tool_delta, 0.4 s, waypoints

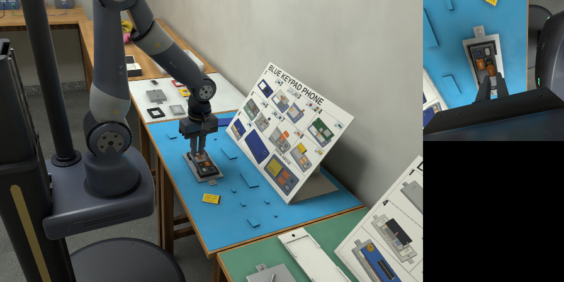R -6 603 856, -1 100 0, -87 0 -50, 15. Base. Camera 1460, 4 55 84, 100 -7 0

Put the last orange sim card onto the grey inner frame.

R512496516500500515499 B500500500
